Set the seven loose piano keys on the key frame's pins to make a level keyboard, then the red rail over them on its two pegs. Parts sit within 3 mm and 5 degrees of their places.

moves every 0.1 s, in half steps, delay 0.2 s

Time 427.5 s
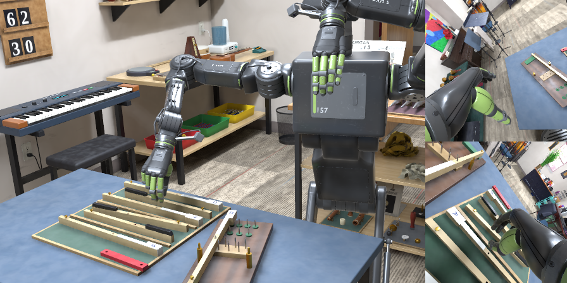C518 R446663631493600502467500406025t515527624i524567626m507567626r490541566l478539560e465586722 L557573581501600501532499595096t515512623i521394624m504394625r487393622l472396602e639543592

R482504531496526494500
R486502523498518496500
R495500512498510498500
R500500504500504500500
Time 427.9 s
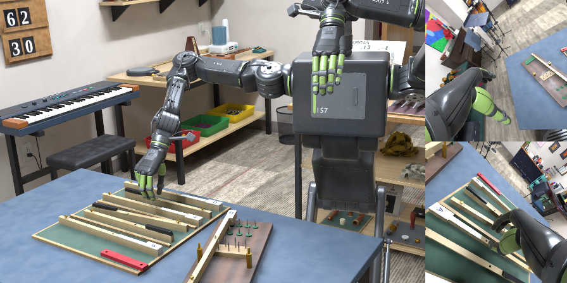C518 R441665639499600500447500415025t515527624i524567626m507567626r490541566l478539560e467584727 L557573581501600501532499595096t515512623i521394624m504394625r487393622l472396602e639543592

R502498500
hold
hold
R506516502i500499500m500499500
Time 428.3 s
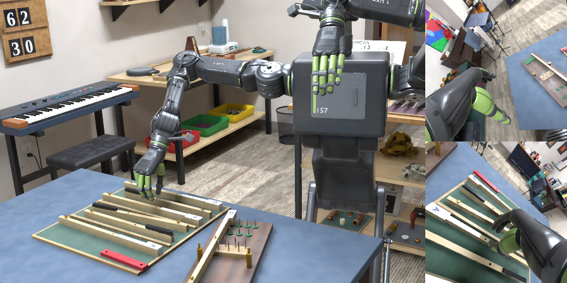C518 R440665639500600500444500417025t515527624i524567626m507567626r490541566l478539560e467584727 L557573581501600501532499595096t515512623i521394624m504394625r487393622l472396602e639543592

R506534504t501505499i499496499m500497499r500500499l501500499
R504542504t501500500i500499500m500499500r500499500l501500500
R502540502t501506499i500497499m500497499r500500499l500500499
R502532502t500499500i500501500m499500500r500500501l500500501
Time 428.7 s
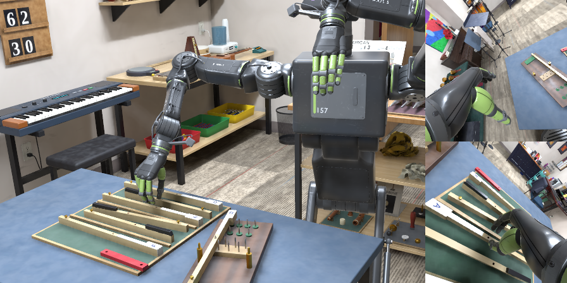C518 R441671640500600500444500417021t515529624i523565625m507565625r490541566l479539559e467584726 L557573581501600501532499595096t515512623i521394624m504394625r487393622l472396602e639543592

R504522500
R504510502
Rm500501500
hold
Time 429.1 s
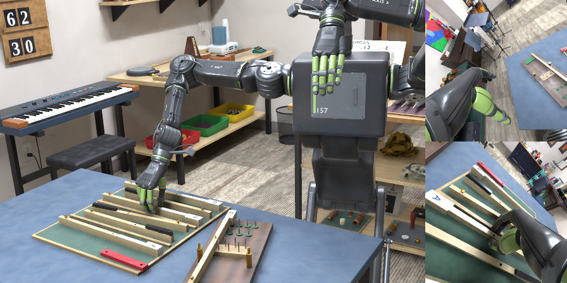C518 R441677640500600500444500417020t516529624i523565625m506565625r490540566l479539560e465587723 L557573581501600501532499595096t515512623i521394624m504394625r487393622l472396602e639543592

hold
R502498500t500508501i498494500m498493501
hold
Ri498494500m499493500
Ri499494500
